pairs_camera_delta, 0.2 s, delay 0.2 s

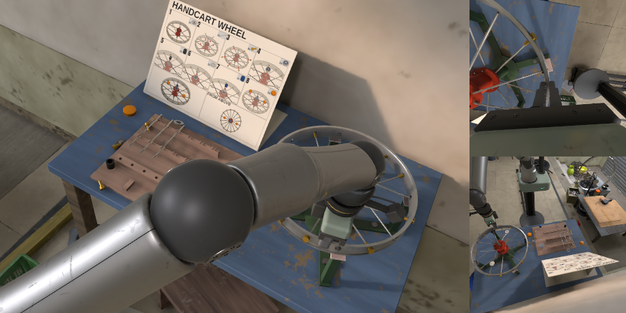R 176 159 901, -9 65 75, -29 70 -65, 7. Camera 916, 9 -66 -75

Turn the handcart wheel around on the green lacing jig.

position x=+1 y=-1 z=-4 rotation rx=-0.4 ry=+0.5 rz=+0.1 grip=+17
